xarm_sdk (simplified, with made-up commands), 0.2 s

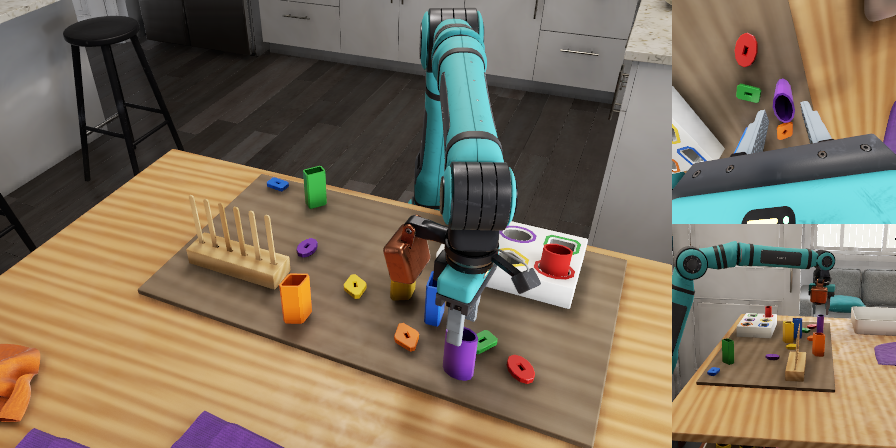R 671 402 986, 0 0 -100, 99 12 0, 46. Camera 1287 687 1652, -62 -52 -59, -62 78 -4
arm.set_servo_cartesian([671.3, 402.1, 985.9, 179.9, 0.2, 97.1])
arm.set_gripper_position(357)

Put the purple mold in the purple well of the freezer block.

arm.set_servo_cartesian([671.3, 403.5, 973.4, 179.9, 0.3, 95.8])
